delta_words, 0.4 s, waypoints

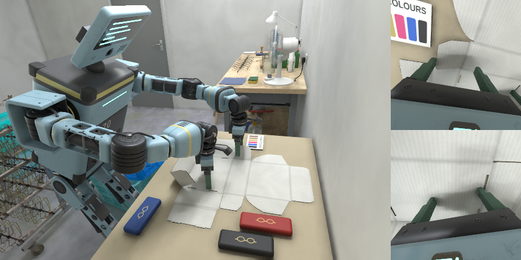R 3 618 792, 0 100 0, -4 0 -100, 99. L 153 586 949, -1 100 -4, -28 -4 -96, 91. Base. Camera 1452, -4 45 89, 100 8 0

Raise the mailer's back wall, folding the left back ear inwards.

R left 1 down 15 near 1 tipaway 0 open 1 L right 2 down 6 away 8 tipnear 1 close 1 B500500500
